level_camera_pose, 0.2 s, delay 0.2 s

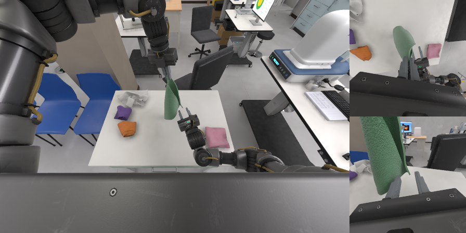R 53 575 400, -24 19 95, 94 -22 28, 36. L -31 366 454, 17 98 -3, 95 -18 -27, 3. Base. Camera 1542, 0 85 53, 100 0 0
R513644350476519595594478528036 L492591363517598497595482473003 B500500500

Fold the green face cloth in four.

R512644355476519595594478528036 L492591363517598497595482473000
